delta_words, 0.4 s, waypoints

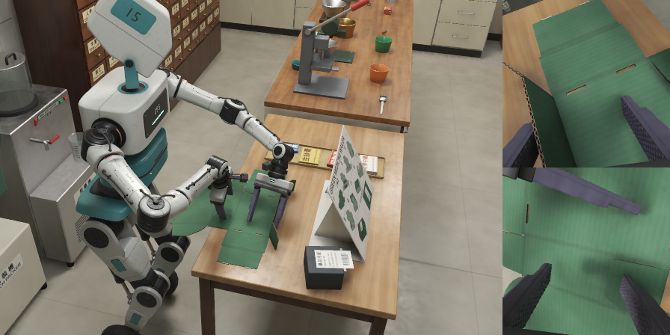R -65 1192 1459, 10 92 39, -22 40 -89, 89. L 65 1212 1386, -27 78 -56, -87 4 49, 90. Base. Camera 2033, 1 58 82, 100 -2 0

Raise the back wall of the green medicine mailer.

R left 23 up 18 near 29 tipnear 4 tipleft 5 close 40 L left 1 down 13 near 2 tipright 1 close 1 B500500500
